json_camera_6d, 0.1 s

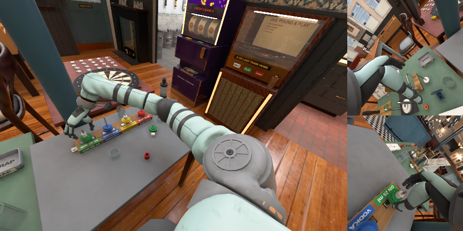R -366 68 521, -14 74 66, -64 45 -63, 49, tips 13 8 105, 18 69 106, 3 70 105. L -504 112 138, -11 74 66, 79 47 -40, 81, tips 13 10 103, 18 -89 104, 3 -90 105. Base. Head -52 37. Camera 514, 11 -74 -67
{"right": {"position": [-0.366, 0.068, 0.521], "rotation": [0.758, 0.508, -0.409, -0.638, 0.446, -0.628], "gripper": 0.049, "thumb": [0.013, 0.008, 0.105], "index": [0.018, 0.069, 0.106], "middle": [0.003, 0.070, 0.105]}, "left": {"position": [-0.504, 0.112, 0.138], "rotation": [0.609, -0.478, 0.633, 0.785, 0.474, -0.398], "gripper": 0.081, "thumb": [0.013, 0.010, 0.103], "index": [0.018, -0.089, 0.104], "middle": [0.003, -0.090, 0.105]}, "base": [0.000, 0.000, 0.000], "head": [-0.914, 0.648]}

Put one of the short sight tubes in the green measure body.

{"right": {"position": [-0.360, 0.059, 0.509], "rotation": [0.752, 0.511, -0.415, -0.644, 0.441, -0.625], "gripper": 0.049, "thumb": [0.013, 0.008, 0.105], "index": [0.018, 0.070, 0.106], "middle": [0.003, 0.070, 0.105]}, "left": {"position": [-0.504, 0.112, 0.138], "rotation": [0.609, -0.478, 0.633, 0.785, 0.474, -0.398], "gripper": 0.081, "thumb": [0.013, 0.010, 0.103], "index": [0.018, -0.089, 0.104], "middle": [0.003, -0.090, 0.105]}, "base": [0.000, 0.000, 0.000], "head": [-0.914, 0.648]}
